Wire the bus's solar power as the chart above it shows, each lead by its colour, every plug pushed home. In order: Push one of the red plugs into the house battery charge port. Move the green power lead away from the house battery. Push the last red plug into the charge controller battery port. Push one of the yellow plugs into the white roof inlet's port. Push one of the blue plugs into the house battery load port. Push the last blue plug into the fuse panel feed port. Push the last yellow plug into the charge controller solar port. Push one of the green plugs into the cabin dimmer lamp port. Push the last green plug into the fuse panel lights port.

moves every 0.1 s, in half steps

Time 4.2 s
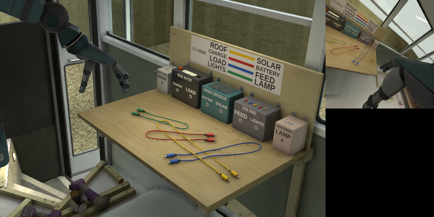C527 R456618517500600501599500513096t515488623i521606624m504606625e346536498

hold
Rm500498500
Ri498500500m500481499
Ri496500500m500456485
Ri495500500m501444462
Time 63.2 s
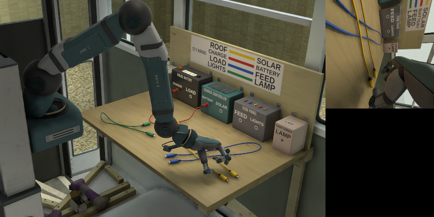C527 R547696531547574451581487558030t516516607i516578607m506544574e478573538

hold
hold
R511510492500502500500t501504499i501495500
R519522482500504502500
R521528480t501505499i500495500
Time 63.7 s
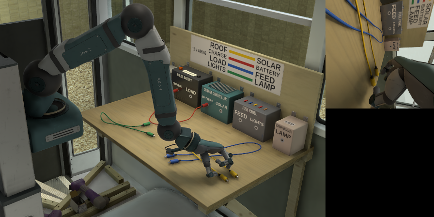C527 R549698529546574450581488557026t516518606i517575607m506544574e480575537

R517530485500502500500t500504500i500495500
R510526490t500503500i500495500
R503518495i501495500
R500510500500500500500t501502500i501495500
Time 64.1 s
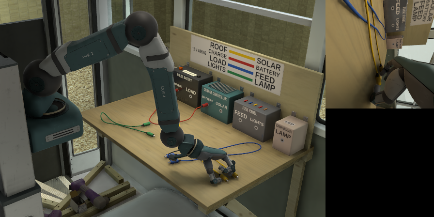C527 R552703527545574450582487556019t516523606i517569607m506544574e483580536

Rt501503500
Rt501503500i501496500
Rt501504500i501496500
Ri500496501
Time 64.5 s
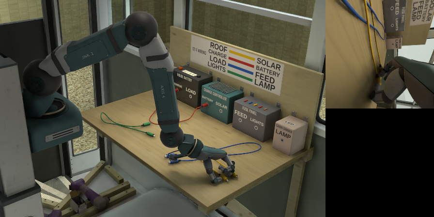C527 R552703527546574450582486555013t517526606i518565607m506544574e483580536

Rt500503500i500496501
R499508496t500503500i500496500
Rt500498500i501495500
Ri501495500
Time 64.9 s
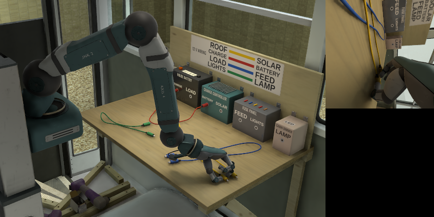C527 R552703527546574450582486555009t517528606i518560607m506544574e483580536

Ri501496500
R501508496498498511500i501496501
R501506496495498515500i500496501
R501502496493496516500t501499501i500495500
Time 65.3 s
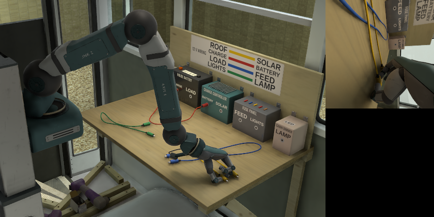C527 R552704527541576449582494557008t517526606i519555608m506544574e482579536

R500502498493494516500i500495500
Rt500502500i500498499
R498504500499498504500t500505499i500497498m500500497
Rt501507498i501496497
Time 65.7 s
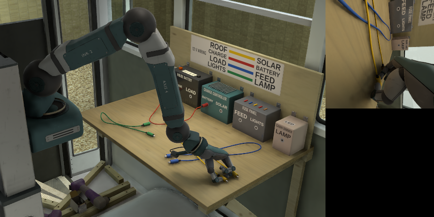C527 R552704527538577448581500559005t517528606i519554607m507544573e481578536

Rm500500497
R500502500t500504498m500500497
Rt500502499i501496498
R502502500505504503500t500500499i500498499m500500501
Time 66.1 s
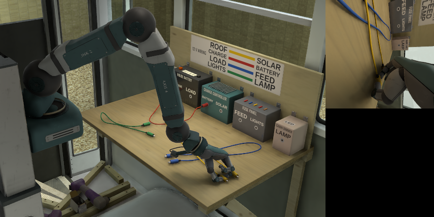C527 R551704527537577449581500559004t517530607i519555608m507544569e481578536

R500502498507506507500t500498500i500501500
R500502498505506505500t500497500i500502500
R500502500502502502500i500502500
R500502500
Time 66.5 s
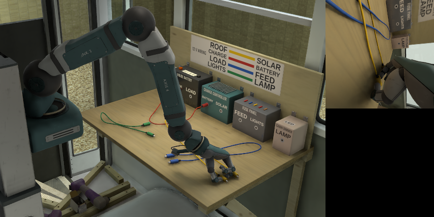C527 R551704527533580450583500556007t517527607i519556607m507544571e481577536

hold
Ri499502501
Rt501505500i500497501m500500503
hold
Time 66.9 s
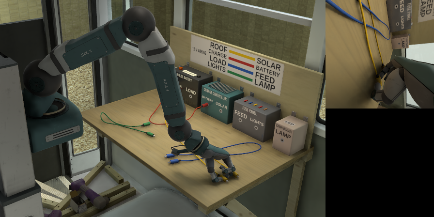C527 R551704527534580450583500556005t517529607i519555608m507543573e481577536

Rt500505500i500496501
Rt500503498i500498498
Rt501509495i502492494m500500497
Rt502515492i503486490
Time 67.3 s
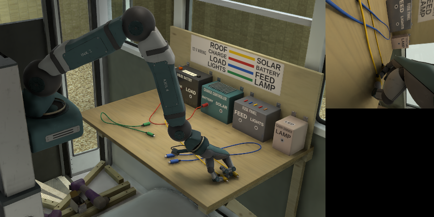C527 R551704526534580450583500556003t517532607i519556608m507544573e481577536

Rt502516491i504484489m500500497
Rt502516491i503482489m500500497
Rm500500497
R502498500i504482488m500500497
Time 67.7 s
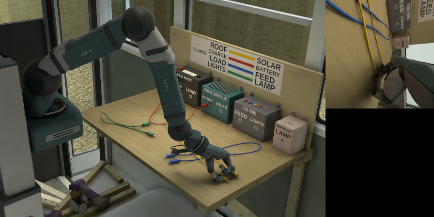C527 R551704527533580450583500556003t518532607i519556609m507544569e481577536

R500494500t502516490m500500497
R500486502t501515491i503483489m500500497
R499476504t500510493i502487492m500500497
R497472507t500507495i502490494m500500497
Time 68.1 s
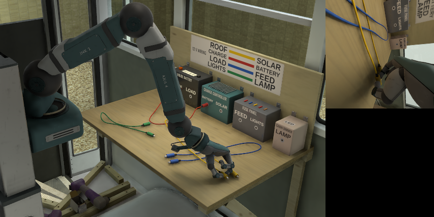C527 R551701527534580450583500556003t518532608i519556609m507544566e479574537

R498476509500498500500m500500497
R499482508m500501498
R499490504
hold
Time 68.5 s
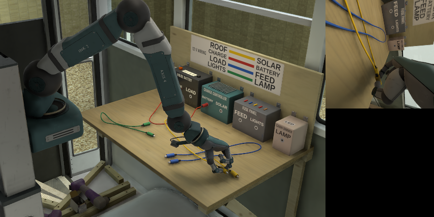C527 R551697529534580451582500557003t518532607i520556609m507545563e477571537

hold
R500500502
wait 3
R490498524498494500500
R479496553496486503500
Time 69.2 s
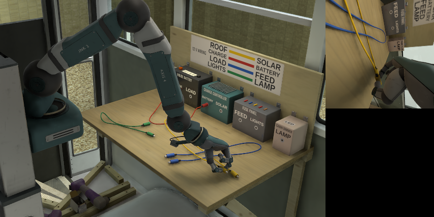C527 R550697531535580451581500559003t518532607i520556609m507545563e477571539

R470496577495480505500
R464496592495476505500
R461496599493472505500
R458498601491470508500i501489493
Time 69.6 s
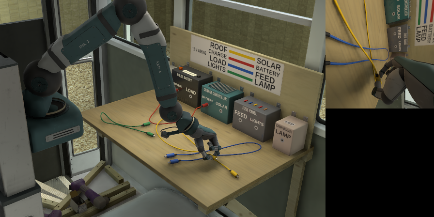C527 R543696549541579454569506572003t518532607i520556609m507545563e474567548

R458498603491468508500
R458496603489468508500t501509495i500488492
R456498602489466508500t501510494i497487491
R456496602489466508500t502511494i498485490
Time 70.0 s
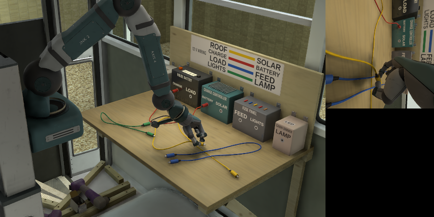C527 R534695571547578458549516586003t517533607i519556609m507545563e470564559

R456496604489464506500t502514492i503483488
R456498604487464506500t501515490i504482487
R456498604487464506500
R457496606487464506500
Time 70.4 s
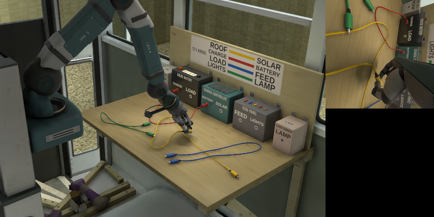C527 R525694593554576465523527593002t519533607i519556609m507545563e464562569

R456498604487464505500
R456498604487464505500
R456498602489464504500
R456498604489464504500
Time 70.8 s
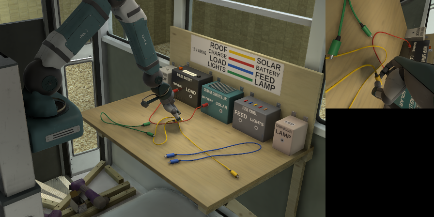C527 R517694615560575473496537593002t519533607i519556609m507545563e458563580

R456498602488466502500
R456496604488466502500
R456498602488466502500
R456498602488468502500
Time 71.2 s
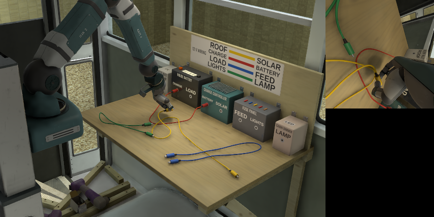C527 R508693637565574482472545585002t519533607i519556609m507545563e452565589

R458498603490470502500
R460498603492472501500
R460498603492474501500
R462498603494474499500
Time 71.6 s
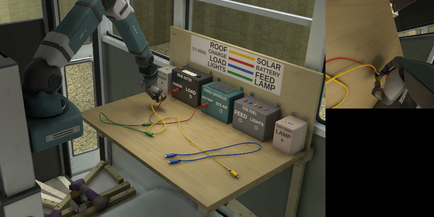C527 R500693659567574491454551573002t519533607i519556609m507545563e448571599

R464498602496478499500
R466498604496480501500
R471498605498484500500
R478498602500488500500
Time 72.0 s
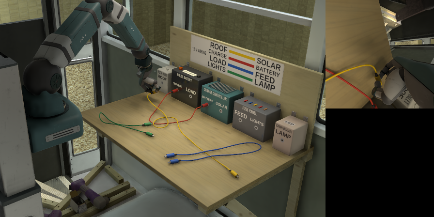C527 R493692682568574498444553564002t519533607i519556609m507545563e444580608

R486500590502492500500
R495500574502494500500
R506500556
R511500537
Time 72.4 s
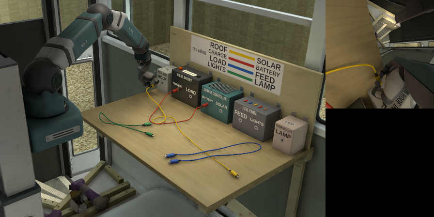C527 R493692699568574502441553561002t519533607i519556609m507545563e443592614

R508500519
R503500506t500513492i504483488
Rt499512493i503484489
Rt499507496i503488492m500501499
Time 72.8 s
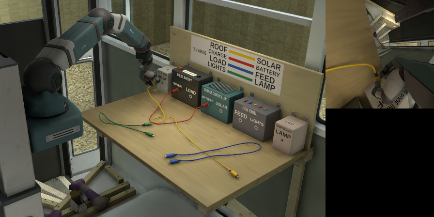C527 R494693701568574502441553561003t518533607i518556609m507545563e443595615

Rt499505496i503489493
hold
hold
R505500503496500503500
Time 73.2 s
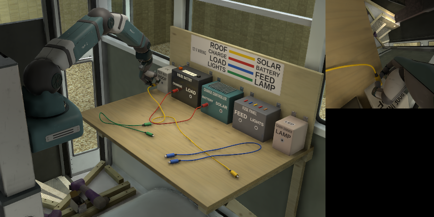C527 R494693701568574502441553561003t518533607i518556609m507546562e443595615

R509502506493502503500
R512504510491504506500
R512502510489504506500
R512500508491502504500t499506496i503488492m500500501
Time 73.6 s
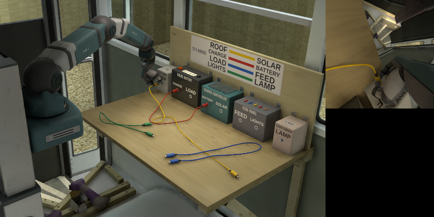C527 R496693703565576495440554559003t518533607i519556609m507546562e445604617

R511500506
R509500504t499505497i503489493
R505500503
R503502504
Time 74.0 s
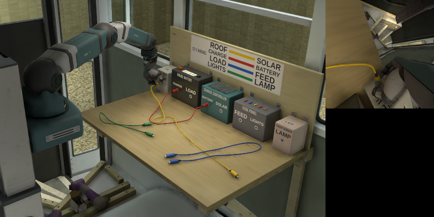C527 R498693704564577494440555558003t518532608i518556609m507546563e445609618

R503504504
R502504502500502500500
R502504502t499506496i503488492
R505502503t499508495i503487491
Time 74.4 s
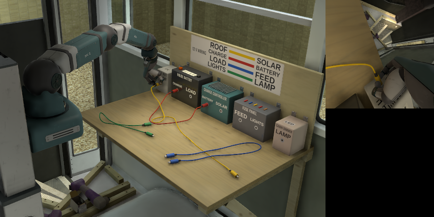C527 R498694704564577493440555558003t518532607i518556608m507546563e446611618

R505500503t499510494i503485490
R507498503t499512493i504484489
R507498503t499514492i504483488
Rt499515491i504482486
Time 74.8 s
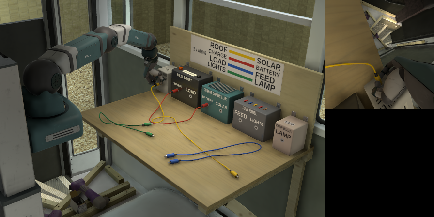C527 R498694704564577493440555558003t519532607i519556608m507546563e446613618

R505498503
Ri504482487
hold
hold
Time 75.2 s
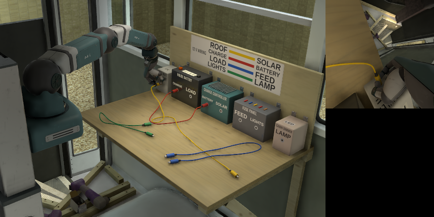C527 R498694705564577493440555558003t519532607i519555608m507546563e446613618

R507498505t498517490i504480485
R511496506t499518489
R516496507502502500500
R516496507504502499500
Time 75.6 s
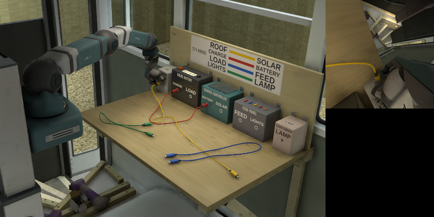C527 R499694705564577493440555559003t519533607i519556608m507546563e446616618

R518494507504502497500
R518492507506500497500
R518488507t501518488i504481487
R518486507
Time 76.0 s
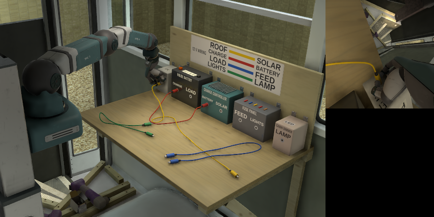C527 R500693706565576495441555560003t520533607i519556608m507546563e446616618

R516490507
R512494508504502499500
R513498506
R515500503
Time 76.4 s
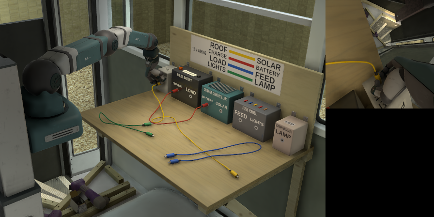C527 R500693706565576495441554560002t522533606i518556608m506546563e446616618

R516498501500504500500
R516494501
R515494503
R513494504
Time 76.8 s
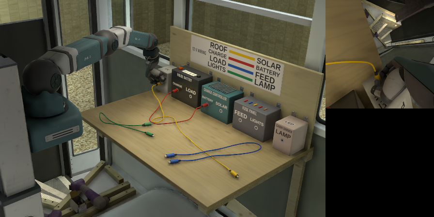C527 R500693706565576495441555559002t522534606i518556609m506546563e446616618

R508496501500502502500
R502498500496502503500
R500500498
R495502495
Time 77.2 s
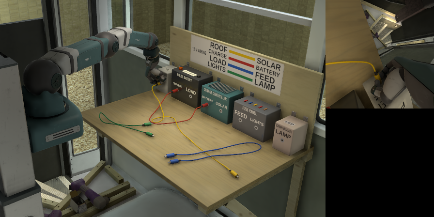C527 R500693706564576494440555559002t521534606i518556609m507546563e446617618

R497502494500500500500
hold
R496500499
hold
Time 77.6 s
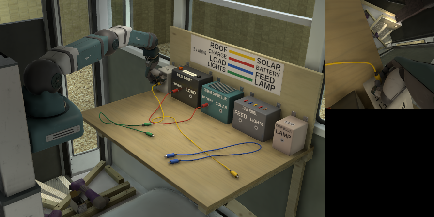C527 R500693706564576494440555559002t521534607i518556609m507546563e446616618

hold
Rt500514492i504484490
Rt500505497i501494497
R496502499t500499500i500501500
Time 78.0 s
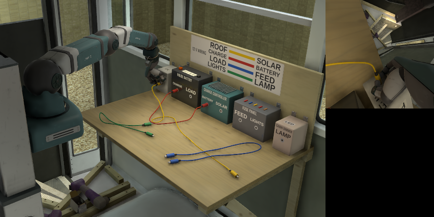C527 R500693706564577494440555559002t520533607i518556609m507546563e446616618

R498502498t500497500i499503500
Rt500495500i499505500
R500502498t498485499i498519498m500499505
Rt495479501i498520498m500498507
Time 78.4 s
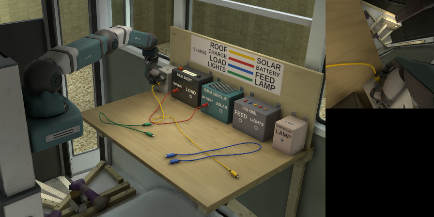C527 R499694705564577494440555558013t520527607i517563609m507545564e446615618

Rt496486500m500498507
R502500500t498496499i499506499m500499506
R502500500t500502499i500501500m499500505
Rt500503499
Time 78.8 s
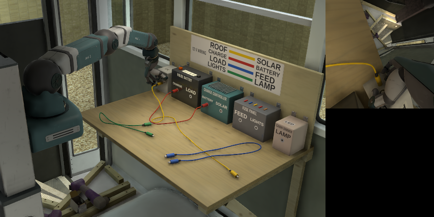C527 R499694705564576494440555559031t516514607i516578607m507543572e446615618

hold
R498496498t499502499m500500501
R484480493
R474464480
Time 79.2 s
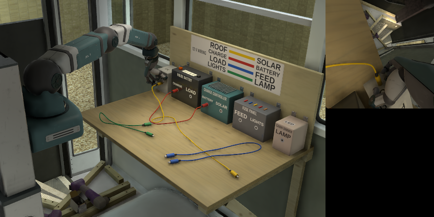C527 R498692705564577494440555559029t516517607i516578607m506543574e446610618

R472452456506506501500t500499500
R475450433510514500500
R482450416514524501500
R488456405519530503500
